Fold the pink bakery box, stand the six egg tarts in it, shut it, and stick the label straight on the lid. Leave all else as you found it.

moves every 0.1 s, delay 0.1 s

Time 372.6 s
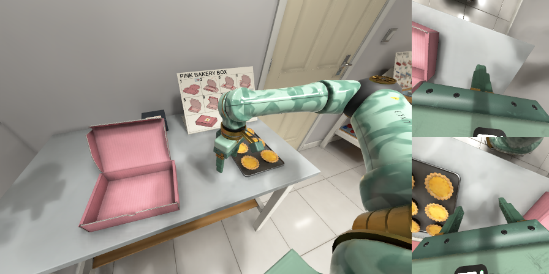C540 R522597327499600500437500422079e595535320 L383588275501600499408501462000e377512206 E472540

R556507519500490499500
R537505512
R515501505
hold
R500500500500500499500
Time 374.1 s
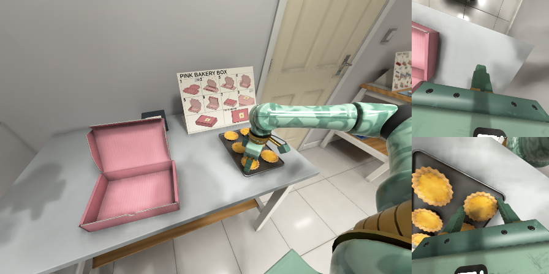C540 R545611337500600500447500415070e611543309 L383588275501600499408500462000e377512206 E472540

hold
R500499500
hold
R500500499500500500497
R500500499500500500496
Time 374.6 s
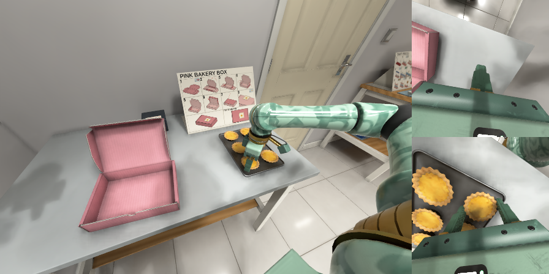C540 R545611337500600500447500415067e611543308 L383588275501600499408500462000e377512206 E472540

R500500499500500500508
hold
R500499500500500500508
hold
hold
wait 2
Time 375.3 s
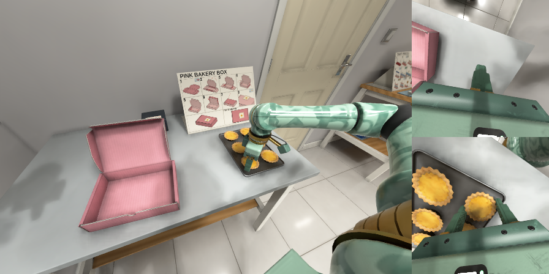C540 R545611337500600500447500415064e611543309 L383588275501600499408500462000e377512206 E472540

hold
R500487499500500500508
R499474497
R490470490
R479472480
R468475471
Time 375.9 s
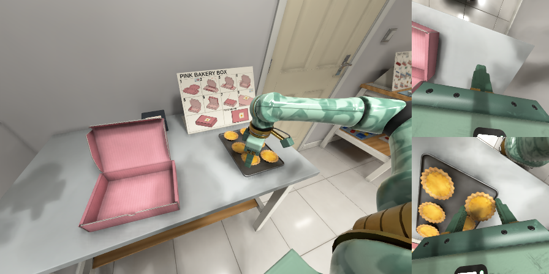C540 R542601334500600500447500415063e611541309 L383587275501600499408500462000e377512206 E472540

R462477465
R458479463
R456481464e460479525
R452484468e453477525
R449488473499500501508e447480523
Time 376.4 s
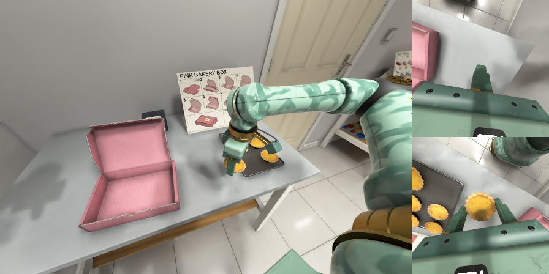C540 R522590317501600500447501415063e596534319 L383587275501600499408500462000e377512206 E472540

R445492479
R442497482
R440498485
R440499486
R440500486
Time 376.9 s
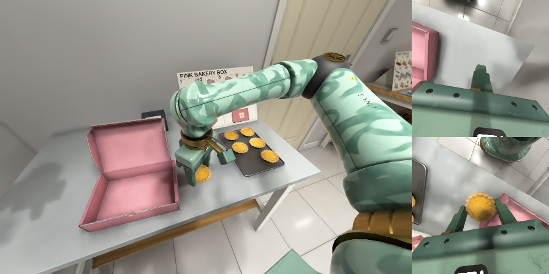C540 R493587307501600500447501415062e565525329 L383587275501600499408500462000e377512206 E472540

R440500487
R440501489
R440502492
R440504498
R441505504
